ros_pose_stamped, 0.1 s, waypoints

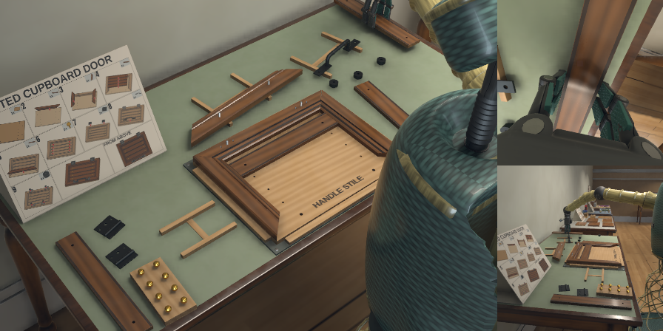R 901 -695 33, 0 0 -100, 1 -100 0, 56. Base. Camera -433 893 1361, 56 -44 -70, -62 -79 1
pose: {position: {x: 0.9009, y: -0.6951, z: 0.0332}, orientation: {x: -1.000, y: -0.004, z: 0.001, w: 0.000}}
gripper: {position: 0.0561}
base: {forward: 0.0000, left: 0.0000, turn_left: 0.000}

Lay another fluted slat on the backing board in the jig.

pose: {position: {x: 0.8878, y: -0.6725, z: 0.0752}, orientation: {x: -1.000, y: -0.001, z: 0.001, w: -0.001}}
gripper: {position: 0.0443}
base: {forward: -0.0001, left: 0.0000, turn_left: 0.001}
